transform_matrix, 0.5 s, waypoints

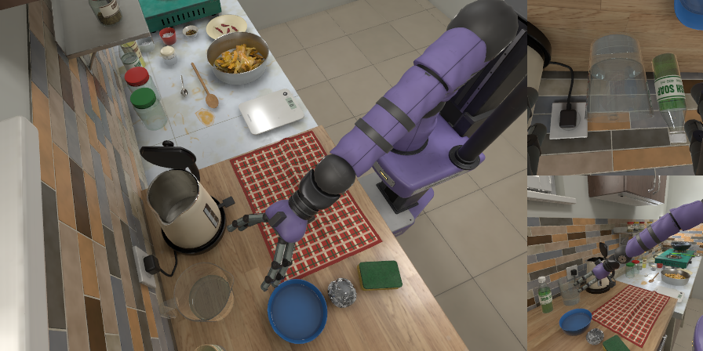R 664 224 157, 76 14 -64, -16 99 3, 126, tips 19 -74 147, 18 74 147, -18 74 147, -18 -74 146. Camera 686 411 825, -15 -47 -87, -92 38 -4
matrix: -0.632 -0.156 0.759 0.664 -0.073 0.987 0.141 0.224 -0.771 0.034 -0.635 0.157; gripper: 0.126; thumb: 0.019 -0.074 0.147; index: 0.018 0.074 0.147; middle: -0.018 0.074 0.147; ring: -0.018 -0.074 0.146

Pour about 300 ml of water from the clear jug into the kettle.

matrix: -0.632 -0.173 0.755 0.665 -0.113 0.985 0.131 0.231 -0.766 -0.002 -0.642 0.153; middle: -0.018 0.073 0.147
